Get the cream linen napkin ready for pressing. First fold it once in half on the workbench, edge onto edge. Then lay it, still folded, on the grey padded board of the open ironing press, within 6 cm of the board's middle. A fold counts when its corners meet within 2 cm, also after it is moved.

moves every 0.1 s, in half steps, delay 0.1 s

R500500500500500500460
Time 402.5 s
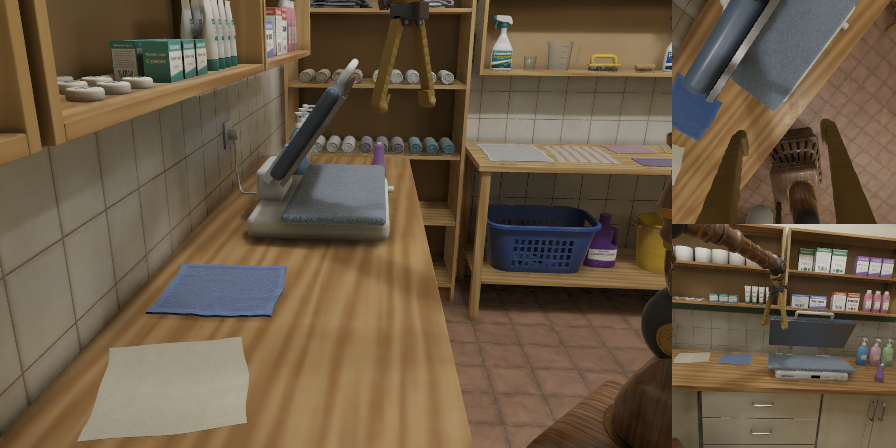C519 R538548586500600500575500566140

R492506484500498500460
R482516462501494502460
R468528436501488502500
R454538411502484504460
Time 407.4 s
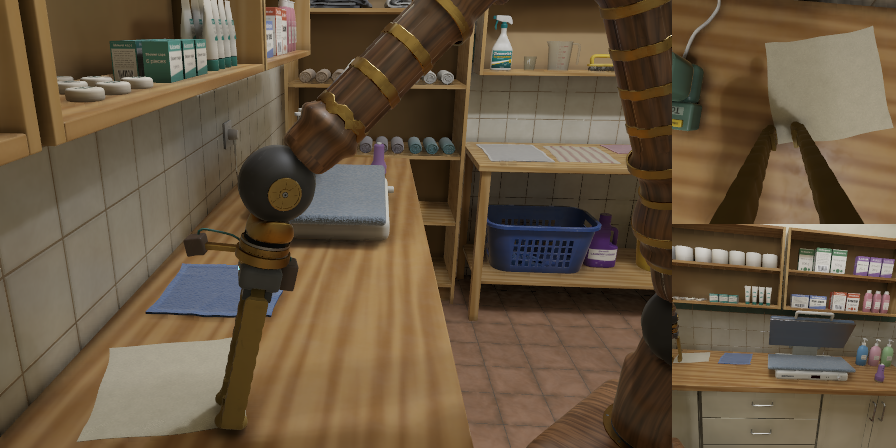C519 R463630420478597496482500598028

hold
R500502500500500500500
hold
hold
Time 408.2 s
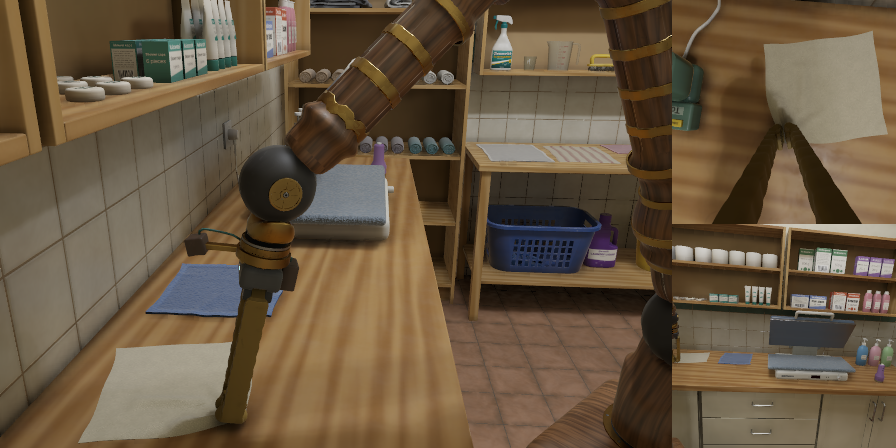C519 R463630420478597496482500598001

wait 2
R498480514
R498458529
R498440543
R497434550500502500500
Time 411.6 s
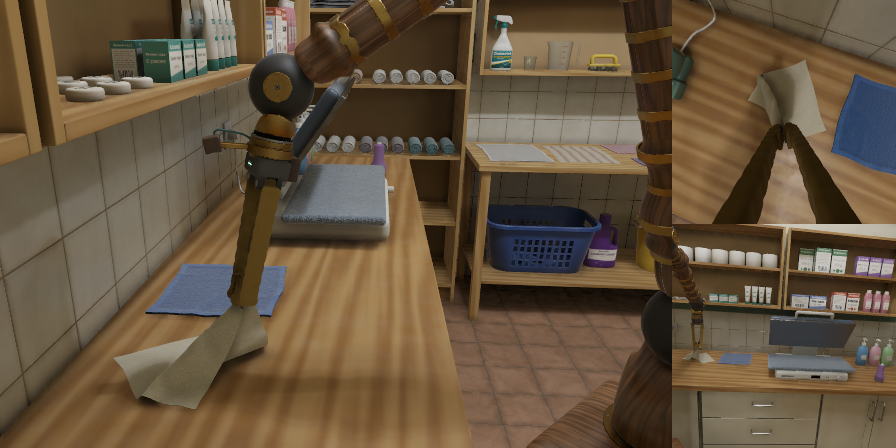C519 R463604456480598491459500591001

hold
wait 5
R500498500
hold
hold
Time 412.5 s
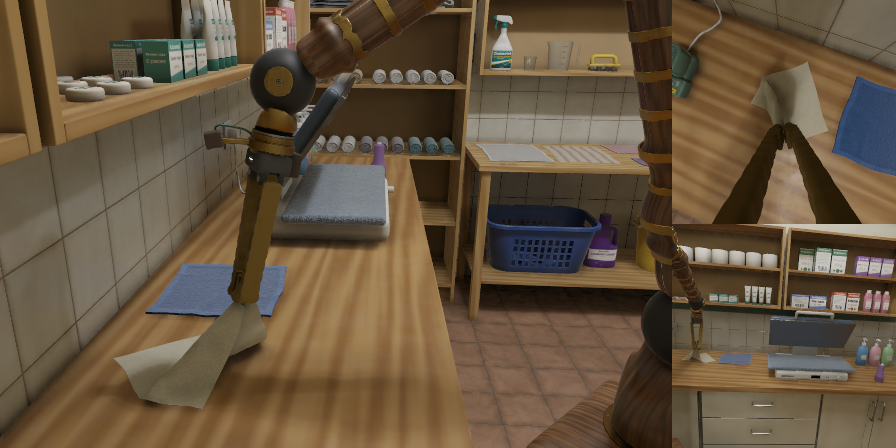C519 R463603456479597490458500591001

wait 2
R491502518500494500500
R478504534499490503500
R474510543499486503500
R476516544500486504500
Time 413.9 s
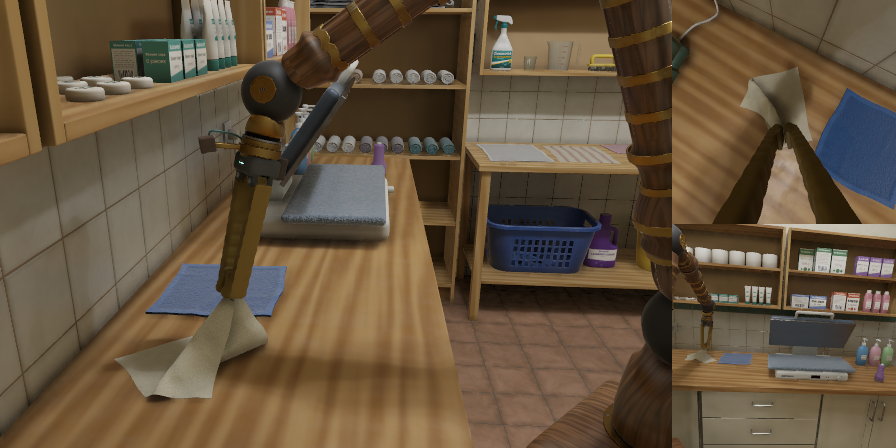C519 R456607468478597486446500584001

R492524530498494501500
R493534536498494501500
R495538536501494502500
R496544533501496502500
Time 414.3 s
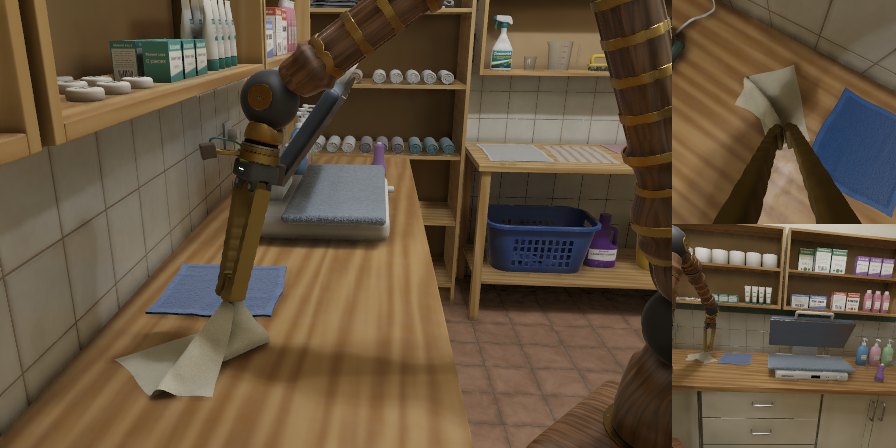C519 R455612473478596484443501582001

R497546526
R499544521
R497542517
R499540512
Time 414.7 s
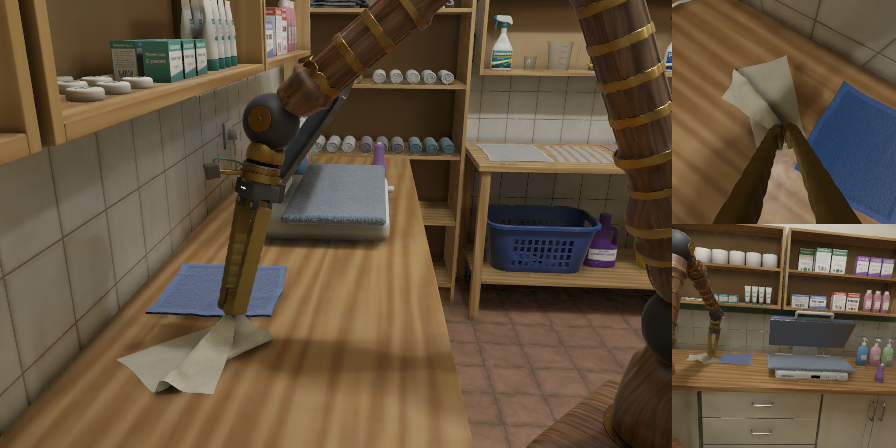C519 R454623480478596483441500581001

R501532506
R502518504
hold
hold
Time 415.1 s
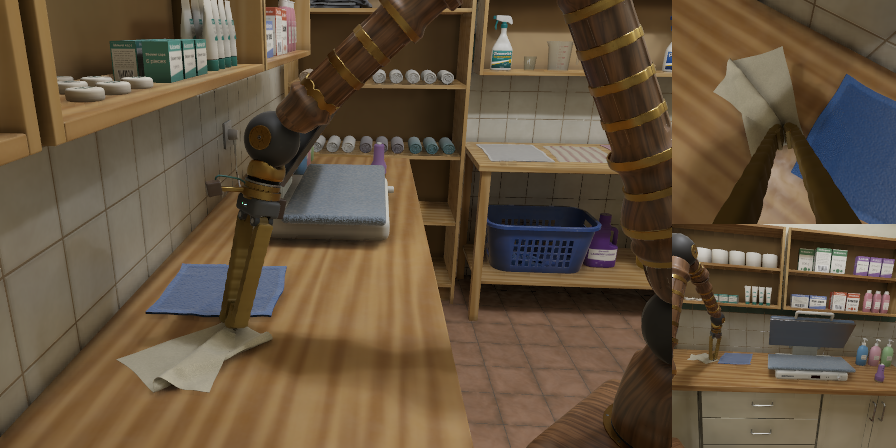C519 R454629481478596484441500581001

hold
hold
R500498500500500500526
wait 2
R500500500
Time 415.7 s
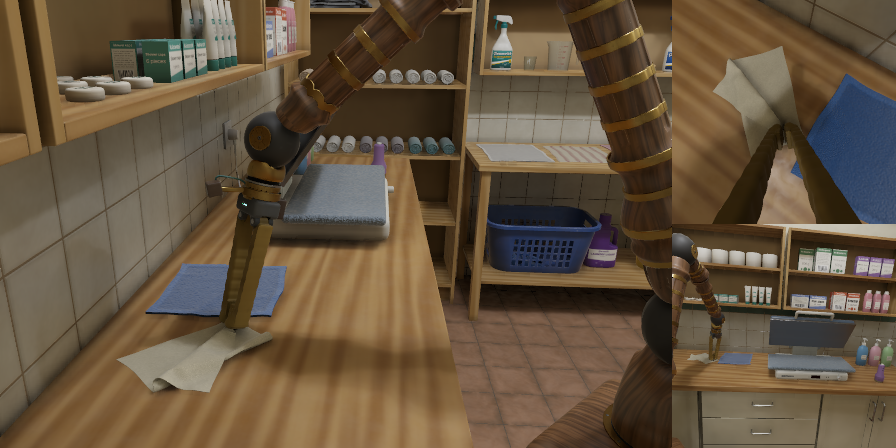C519 R454628481478596484441500581005

hold
hold
hold
hold
R500496500
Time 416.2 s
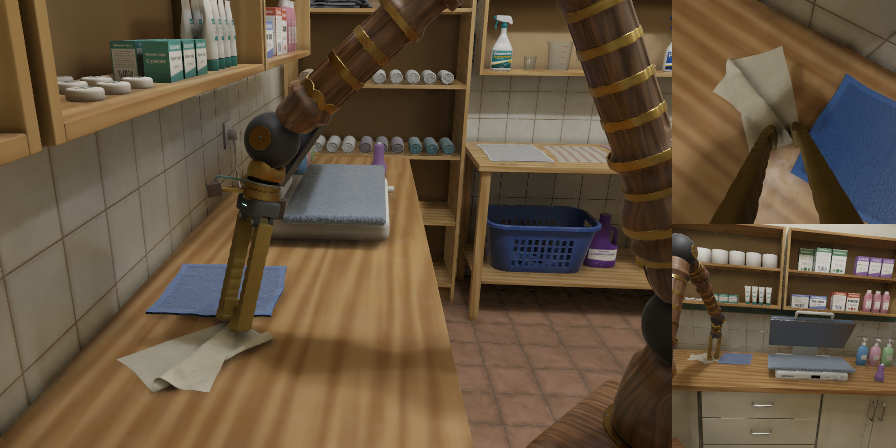C519 R454629481478596484441500581028

R499478498
R499458494498496501500
R498450472495486504500
R494456450493474510500
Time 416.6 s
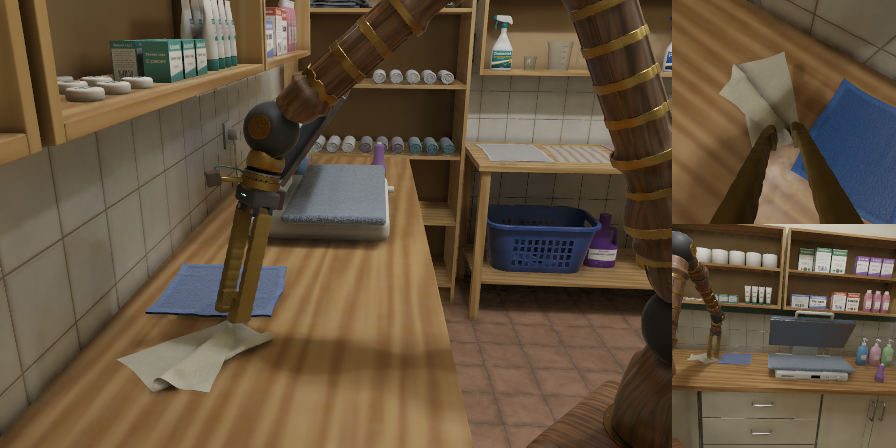C519 R453621479477596481438500578028

R492468431490464511500
R492478422485458511500
R491486420484456512500
R491492418484456512500
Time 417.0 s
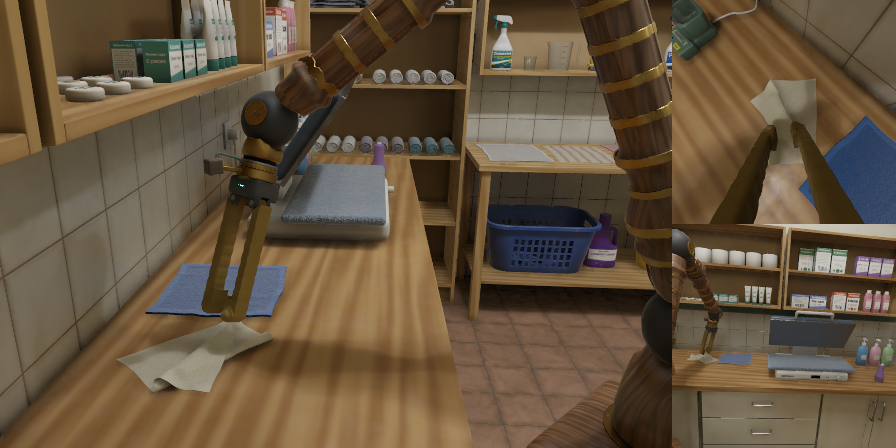C519 R452616465477592469420500560028

R491498418482456508500
R491504420481456507500
R491508420479456507500
R490510423478458506500
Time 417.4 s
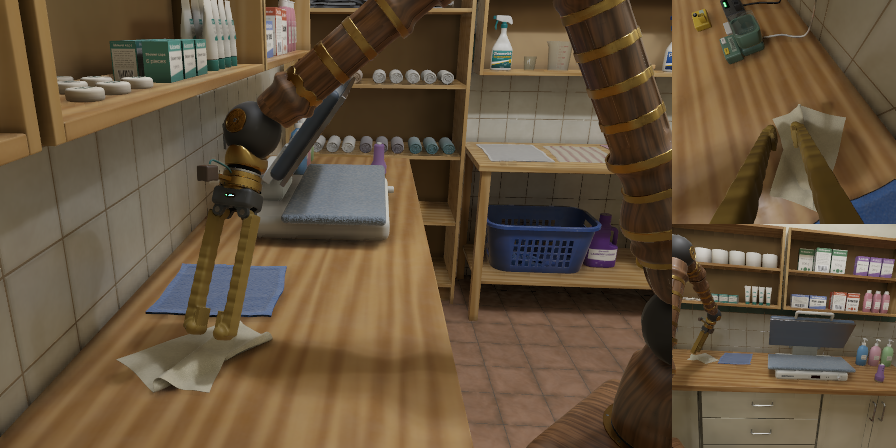C519 R450616447484586452405500531028

R493510437482466504500
R494508454487474501500
R497504475491484500500
hold
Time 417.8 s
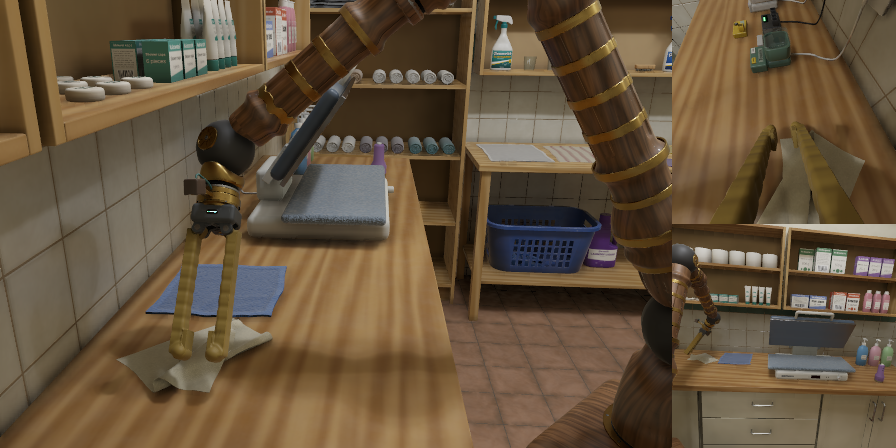C519 R449618435496580441400500508028

R500500500498500501500
hold
hold
R500518500500502500500
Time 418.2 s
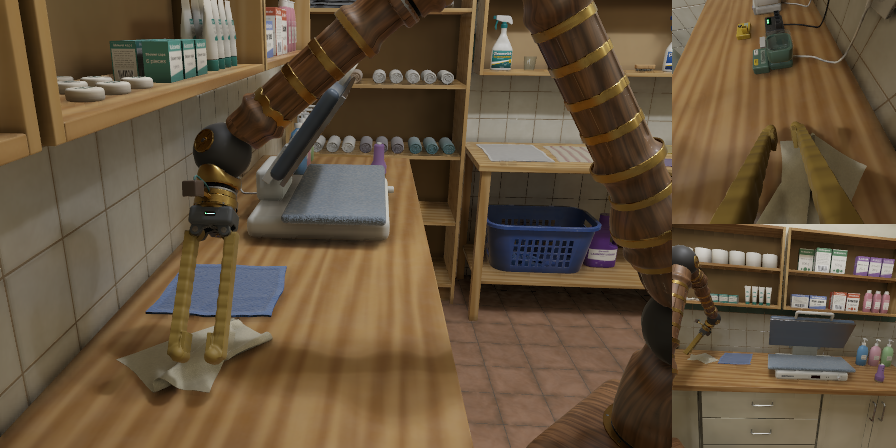C519 R449618434495580440400500508028

R501536497500504500500
R501542497500504500500
R500536500500504500500
R500530500
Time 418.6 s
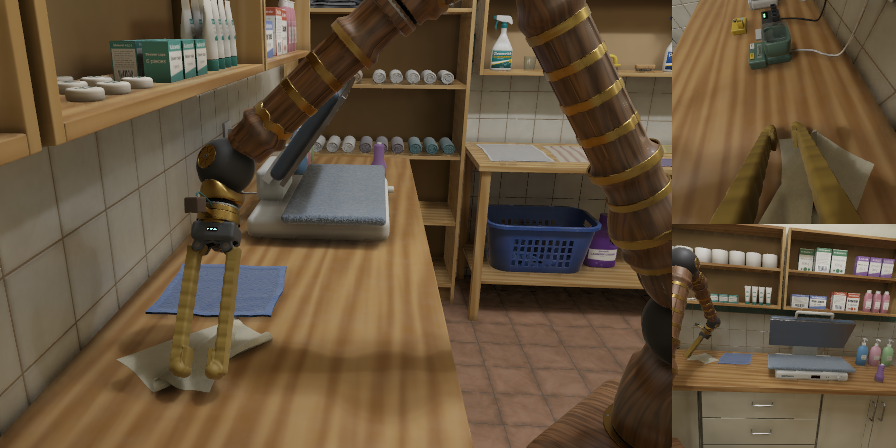C519 R449626434494580440401500510028

R500522500
hold
R500502500
hold
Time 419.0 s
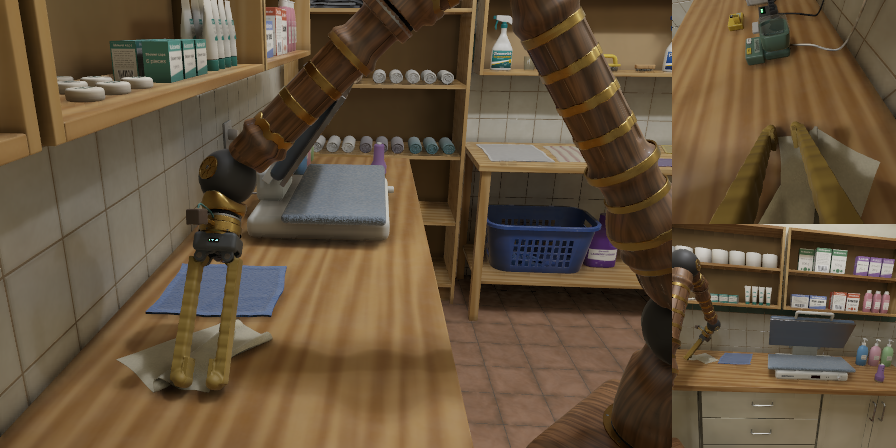C519 R449629434493580440401500511028

hold
R500502500500500500472
hold
hold
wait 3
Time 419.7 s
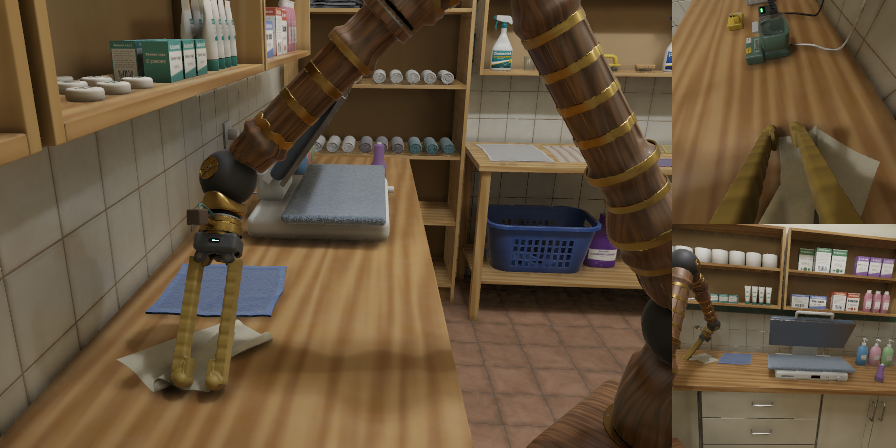C519 R449629434493580440401499511022

hold
hold
hold
hold
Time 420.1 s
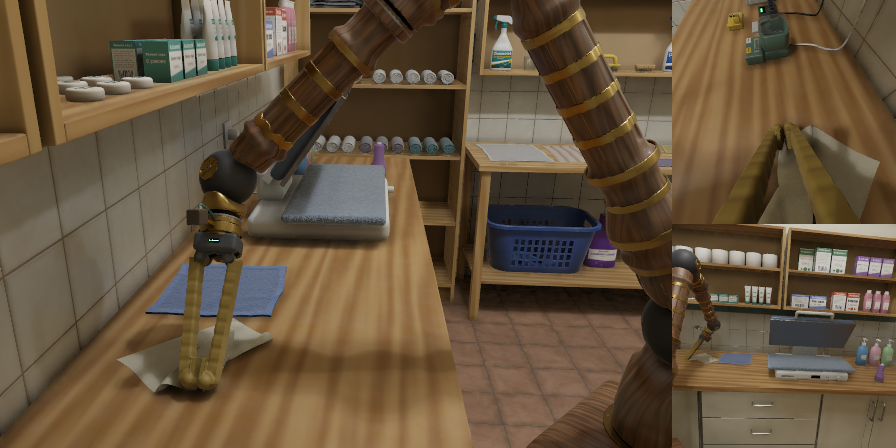C519 R449629434493580440401500511001

hold
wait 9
R495480503500508500500
R486456507497516499500
R481438511497522499500
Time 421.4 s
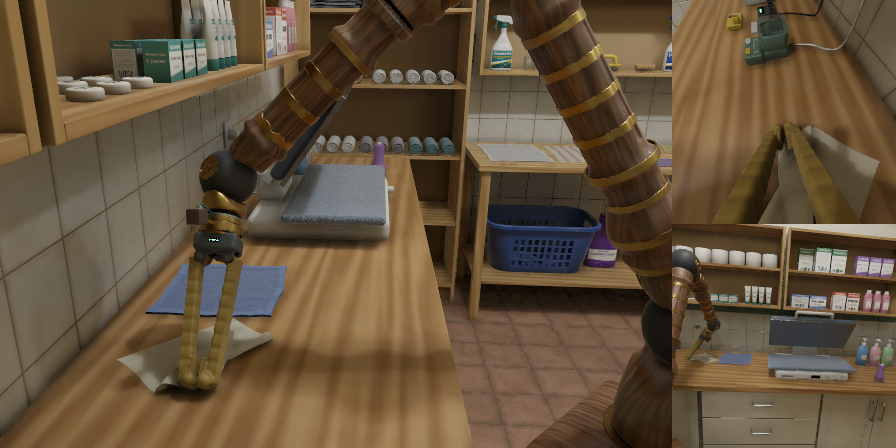C519 R448626435491580440401500515001

R477432513498526501500
R470430516496532502500
R465434519496538502500
R459444521496542502500
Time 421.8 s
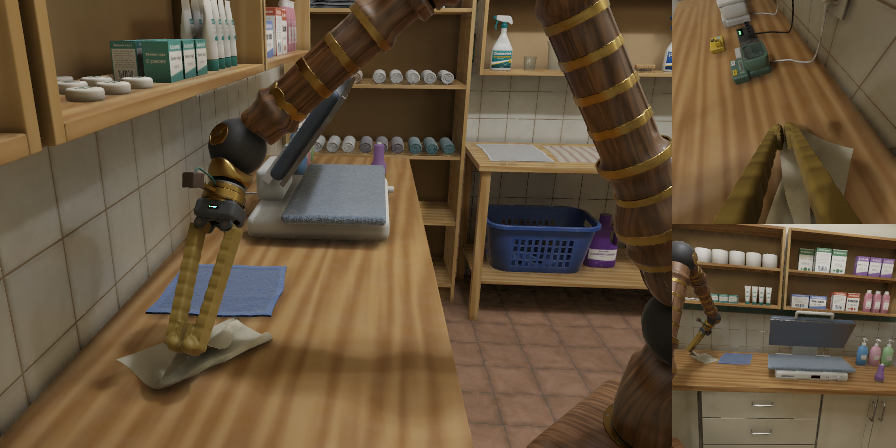C519 R442612438478578442406500535001

R452454525497544504500
R445478528497544504500
R444498531499542503500
R450512525500534500500
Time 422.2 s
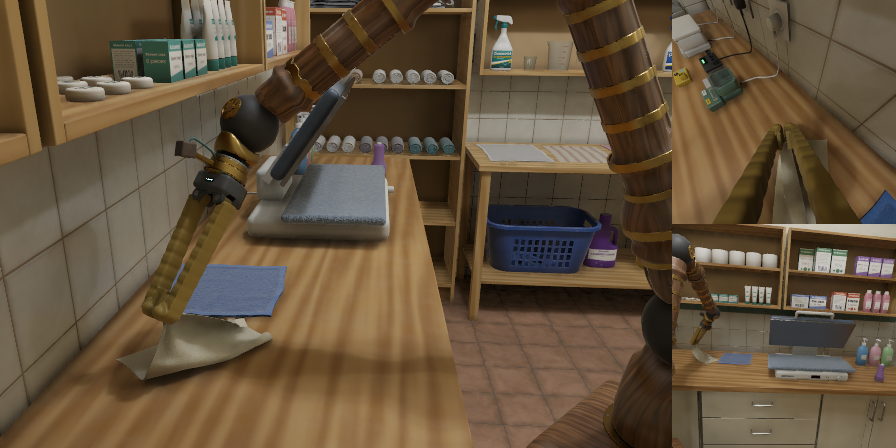C519 R433604442462577449420500560001

R460514519501524502500
R478510510501512502500
hold
hold
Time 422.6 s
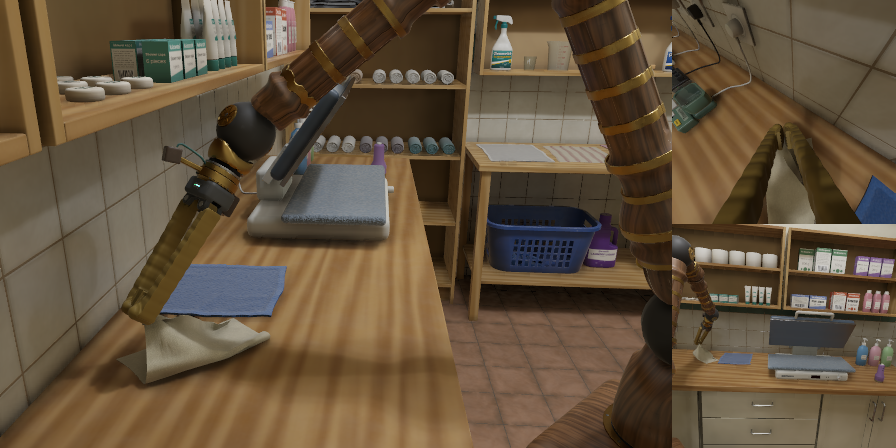C519 R424607446453577456432500573001

R500500500
hold
hold
hold
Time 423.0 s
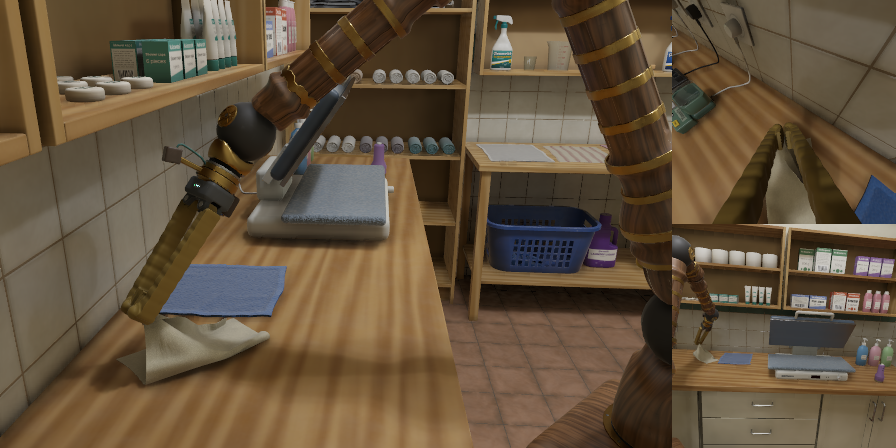C519 R424607447453577456432500573001

hold
hold
hold
hold
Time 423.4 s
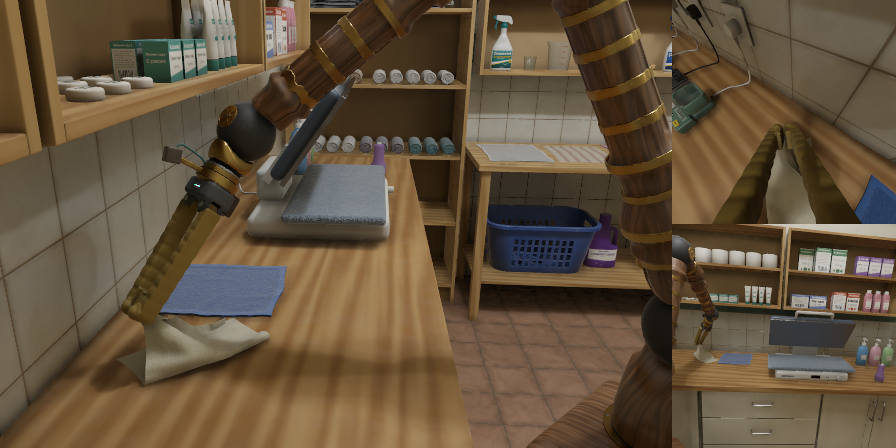C519 R424607447453577456432500573001

hold
hold
R484516508500504500500
R467532515501506497500
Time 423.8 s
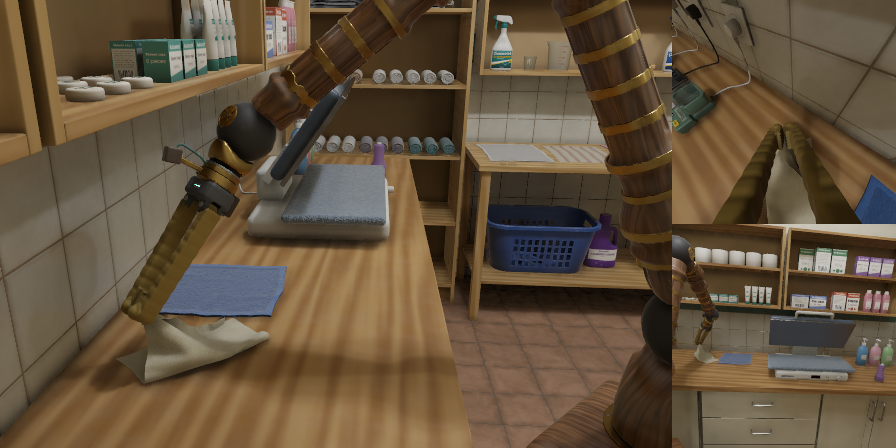C519 R424607447453577456432500573001

R462546518503504496500
R466550516505504496500
R473554513505502496500
R480554509505500496500
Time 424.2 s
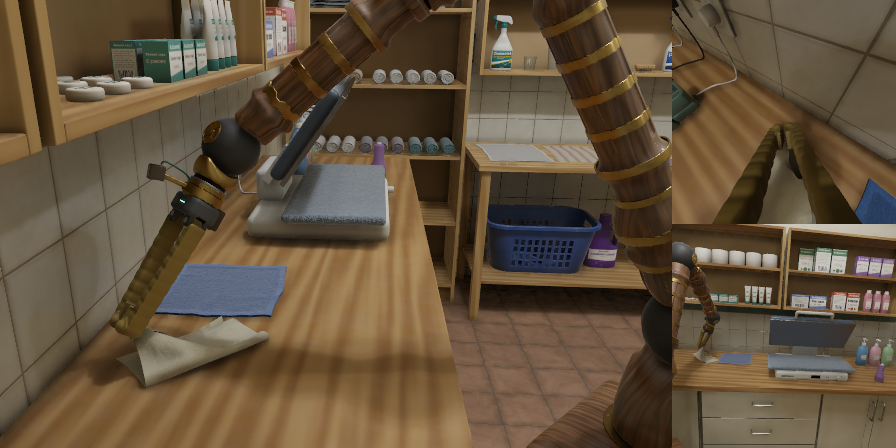C519 R416617450454579460435500576001

R486548507505502496500
R491540504505502496500
R497522504
R499508503
